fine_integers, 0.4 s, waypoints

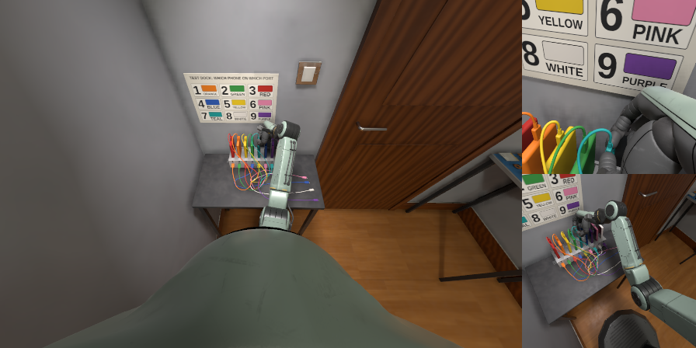R 764 28 938, 7 50 -86, 100 -6 5, 0, tips 23 42 129, 25 68 131, 8 54 76, -14 51 67. Base. Camera 100 1 1573, 58 1 -82, 2 -100 0
76363,2830,93837,-19976,-18994,-5892,14,2340,4174,12873,2503,6796,13086,806,5401,7579,-1414,5128,6711,0,0,0

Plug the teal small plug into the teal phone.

76315,3012,92678,-19968,-18935,-5774,0,2478,5994,12054,2827,4938,11952,805,5412,7606,-1416,5133,6750,-1,1,0
